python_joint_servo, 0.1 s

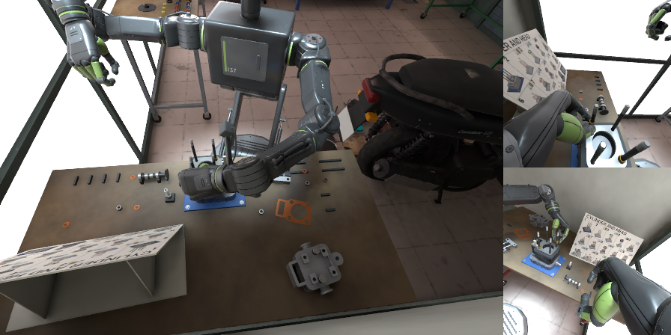R joints 102 69 -57 106 106 -91 29, 406 -271 1098, -10 24 -97, 94 35 -1, 11, tips 18 28 106, 17 66 108, 6 44 74, -10 40 66, -22 39 60. L joints 84 14 -62 50 115 -81 -7, 550 -17 967, -54 -37 -75, -57 82 0, 0, tips 15 -36 124, 16 -58 126, 7 -44 67, -10 -41 60, -22 -40 54. Torso joints 298. Base. Camera 842 196 1498, -54 -11 -83, -24 97 3
right.servo_j([1.774, 1.211, -0.998, 1.858, 1.850, -1.589, 0.505])
right.gripper.move(0.011)
right.move_thumb(0.018, 0.028, 0.106)
right.move_index(0.017, 0.066, 0.108)
right.move_middle(0.006, 0.044, 0.074)
right.move_ring(-0.010, 0.040, 0.066)
right.move_little(-0.022, 0.039, 0.060)
left.servo_j([1.466, 0.250, -1.085, 0.873, 2.010, -1.414, -0.117])
left.gripper.move(0.000)
left.move_thumb(0.015, -0.036, 0.124)
left.move_index(0.016, -0.058, 0.126)
left.move_middle(0.007, -0.044, 0.067)
left.move_ring(-0.010, -0.041, 0.060)
left.move_little(-0.022, -0.040, 0.054)
torso.move(0.298)
base.move(0.000, 0.000, 0.000)

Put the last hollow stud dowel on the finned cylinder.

right.servo_j([1.770, 1.215, -1.000, 1.863, 1.849, -1.584, 0.504])
right.move_thumb(0.018, 0.029, 0.106)
right.move_ring(-0.010, 0.041, 0.066)
right.move_little(-0.021, 0.039, 0.059)
left.servo_j([1.433, 0.254, -1.084, 0.884, 1.998, -1.393, -0.134])
left.move_thumb(0.015, -0.044, 0.122)
left.move_index(0.017, -0.051, 0.124)
left.move_ring(-0.010, -0.042, 0.059)
left.move_little(-0.021, -0.041, 0.054)
torso.move(0.300)
